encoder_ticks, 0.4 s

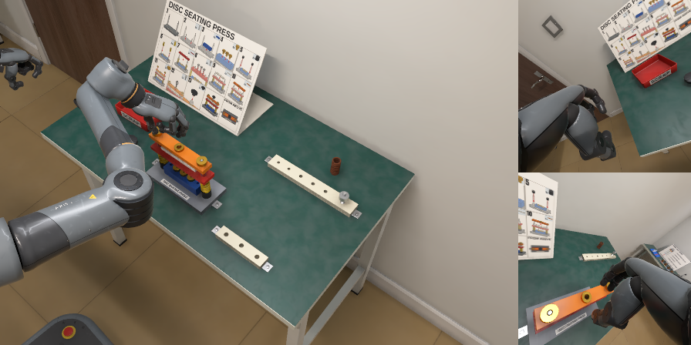R joints 73 26 -73 86 45 -105 118, 626 -20 249, 0 0 -100, 67 -75 0, 46, tips 16 15 123, 26 78 124, 6 78 124, -13 41 66. L joints -20 72 6 119 45 -57 43, 489 469 206, 1 -1 -100, -97 -26 -1, 19, tips 17 -22 108, 26 -70 109, 6 -44 75, -13 -40 67. Torso joints 729. Base. Camera 139 -816 1222, 45 42 -79, 69 -72 0
2878,2344,1220,3029,2559,853,3393,46,16,15,123,26,78,124,6,78,124,-13,41,66,1824,2863,2114,3405,2560,1402,2537,19,17,-22,108,26,-70,109,6,-44,75,-13,-40,67,729,0,0,2048

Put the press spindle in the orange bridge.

2879,2343,1219,3026,2559,854,3392,46,16,16,123,26,78,124,6,78,124,-13,41,66,1826,2863,2112,3403,2560,1402,2537,19,17,-22,108,26,-70,109,6,-44,75,-13,-40,66,729,68,0,2048
